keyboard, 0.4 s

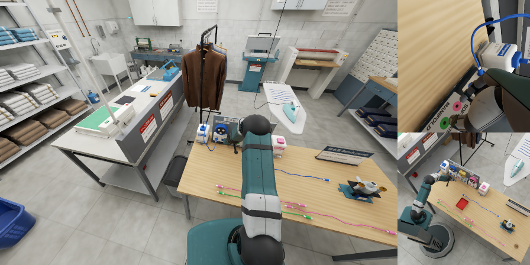R 267 782 693, 64 66 38, -74 43 51, 17, tips 16 24 124, 16 69 125, 7 43 74. Base. Camera 1726, 0 69 72, 100 0 0

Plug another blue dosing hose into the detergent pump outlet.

> d31 f6 s19 i1 e14 j8
